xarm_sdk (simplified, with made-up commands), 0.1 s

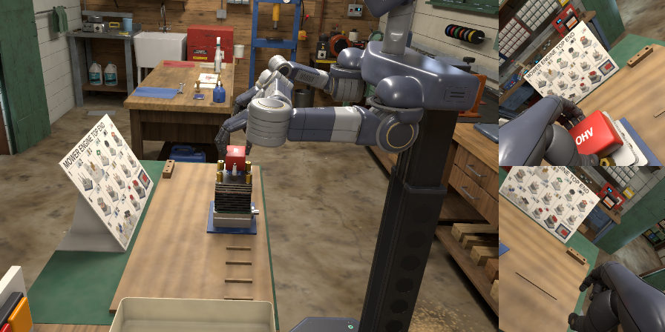R 408 -343 225, 0 0 -100, 100 1 0, 24, tips 15 19 124, 15 74 125, 6 43 74, -9 41 66, -22 39 59. L 445 -45 234, 0 2 -100, -100 3 0, 53, tips 15 -9 124, 22 -77 126, 5 -78 125, -12 -78 121, -27 -73 109. Base. Camera 456 1158 722, -4 -91 -41, -100 2 6
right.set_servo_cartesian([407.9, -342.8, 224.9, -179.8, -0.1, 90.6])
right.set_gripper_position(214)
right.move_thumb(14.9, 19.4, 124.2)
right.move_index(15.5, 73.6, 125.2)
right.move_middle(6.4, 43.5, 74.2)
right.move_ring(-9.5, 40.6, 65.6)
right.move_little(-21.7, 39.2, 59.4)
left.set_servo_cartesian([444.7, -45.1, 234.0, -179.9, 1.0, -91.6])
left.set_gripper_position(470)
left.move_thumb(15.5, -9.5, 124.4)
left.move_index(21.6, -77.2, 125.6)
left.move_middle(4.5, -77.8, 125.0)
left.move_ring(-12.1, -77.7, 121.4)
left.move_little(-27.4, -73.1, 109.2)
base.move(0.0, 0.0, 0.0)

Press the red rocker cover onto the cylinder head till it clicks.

right.set_servo_cartesian([407.8, -342.7, 225.0, -179.8, -0.1, 90.6])
right.set_gripper_position(216)
right.move_thumb(15.1, 19.8, 124.3)
right.move_index(15.5, 73.1, 125.2)
right.move_middle(6.4, 43.7, 73.7)
right.move_ring(-9.5, 40.7, 65.6)
right.move_little(-21.3, 39.1, 58.8)
left.set_servo_cartesian([445.3, -44.9, 229.0, -179.9, 1.1, -91.6])
left.set_gripper_position(342)
left.move_thumb(16.2, -43.4, 117.4)
left.move_index(20.0, -57.0, 120.6)
left.move_middle(4.0, -68.6, 123.0)
left.move_ring(-12.4, -73.8, 120.5)
left.move_little(-27.0, -72.7, 109.1)
